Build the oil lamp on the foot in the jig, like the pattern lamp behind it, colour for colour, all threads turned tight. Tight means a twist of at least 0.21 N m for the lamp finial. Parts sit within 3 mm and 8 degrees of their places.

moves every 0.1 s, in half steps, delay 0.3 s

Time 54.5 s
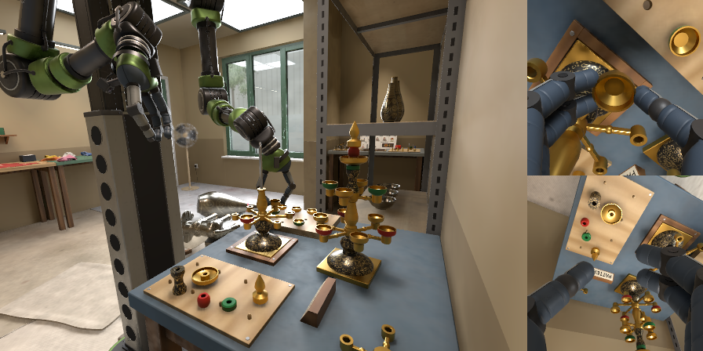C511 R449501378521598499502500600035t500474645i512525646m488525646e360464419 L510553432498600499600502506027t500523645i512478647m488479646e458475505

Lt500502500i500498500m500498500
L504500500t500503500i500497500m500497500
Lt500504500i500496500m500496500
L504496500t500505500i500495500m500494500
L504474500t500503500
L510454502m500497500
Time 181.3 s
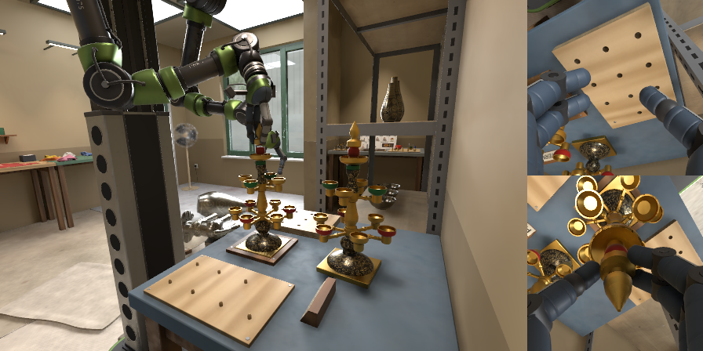C511 R500507415500600501465499594022t500480645i512519646m488520647e417474412 L510540479510598482587500548041t500529645i512472647m488472646e423464527

R505504502500366500500
R505502502500358500500
R507502501499360498500t500503501i500497501m500496500
R507502501501384497500t500504501 L506504504
R507504501500420496500t500502500i500500501m500499499
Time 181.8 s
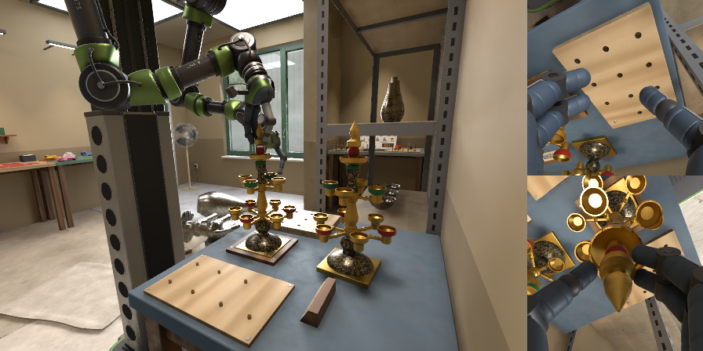C511 R500507416499600500437499578029t500476645i512522646m488522647e413474411 L510540479510598482588500548041t500529645i512472647m488472646e423464527

R506504500501492497500t500503498i500499499m500498499
R504504500499560498500t500507497i500496498m500494498
R504504498500610500500t500504498i500497498m500495498
R504504498498634501500t500504499i500497499m500495499
R504502498497644499500t500505499m500494499
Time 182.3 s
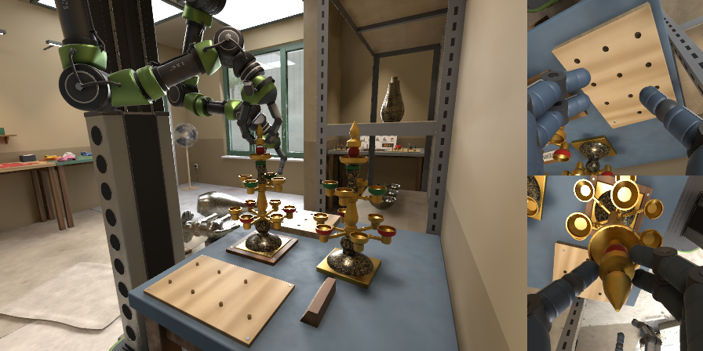C511 R500507416499600500402500521025t500478645i512520647m488520646e405475408 L510540479510598482587500548041t500529645i512472647m488472646e423465527

R504502498497642499500m500495499
R504502498497618499500t500501500i500499500m500498500
R504502500497580499500t500499500i500501500m500500499
R506502500498508501500t500497500i500502500m500502500
R506504500500440500500
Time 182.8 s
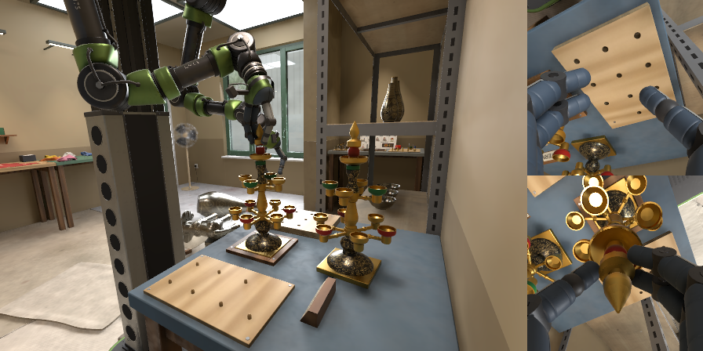C511 R500507416499600501458499591022t500480645i512519646m488520647e417474412 L510540479510598482587500548041t500529645i512472647m488472646e423465527

R507504501500390500500
R505504502500366500500
R505502502500358500500
R505502502499360498500t500503501i500497501m500496500
R507502501500384496500t500501500i500499500m500498499
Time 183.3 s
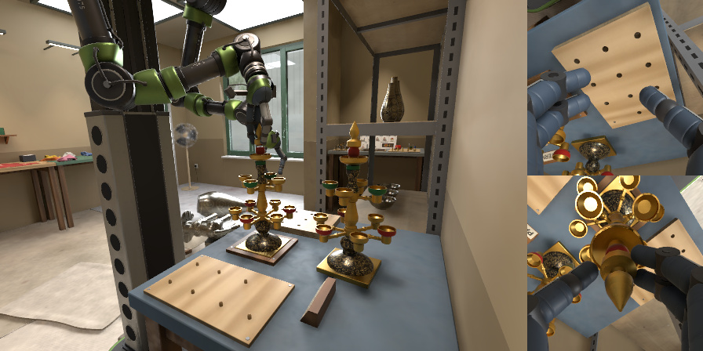C511 R500507415499600500453499588028t500477645i512521646m488522647e415474411 L510540479510598482588500548041t500529645i512472647m488472646e423465527

R507502501500420496500t500506498i500496499m500495498
R507504501501492497500t500510496i500493497m500492497
R504504500500560500500i500494498m500492498
R504504498500610500500i500493498m500492498
R504502498497634499500m500492498
